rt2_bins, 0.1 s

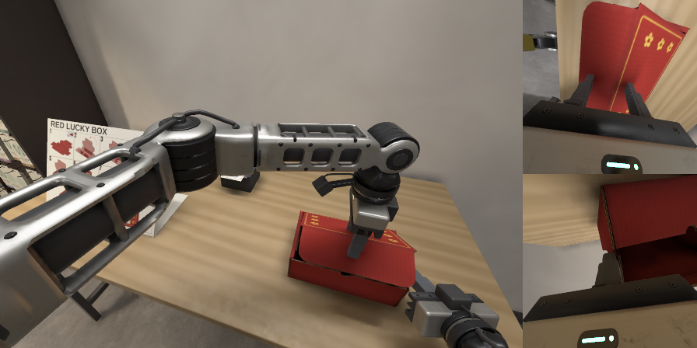R 449 -216 98, 90 21 -38, -23 97 0, 0. L 451 -82 171, 0 0 -100, 100 -3 0, 57. Base. Camera 124 23 543, 78 21 -59, 26 -97 0

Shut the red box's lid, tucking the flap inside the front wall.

0 128 128 125 128 128 128 255 128 128 128 128 128 128 114 128 128 128
